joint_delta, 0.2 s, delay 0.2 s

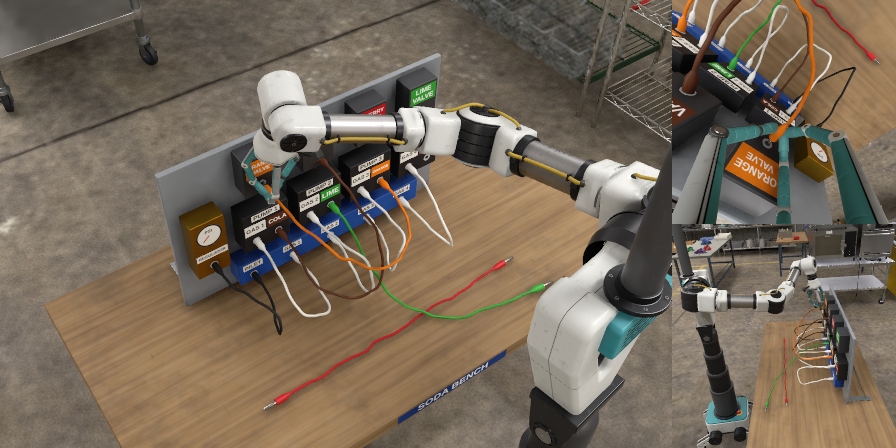R joints 80 3 -70 72 61 -99 -28, 706 74 331, 24 0 -97, 0 100 0, 6, tips 0 -16 198, 3 4 196, -6 3 197. Torso joints 468. Base. Camera -272 755 1492, 51 -45 -73, -67 -74 -1

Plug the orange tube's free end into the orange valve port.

R506492498468498513480548t500547475i475467480m525471481 B500500500
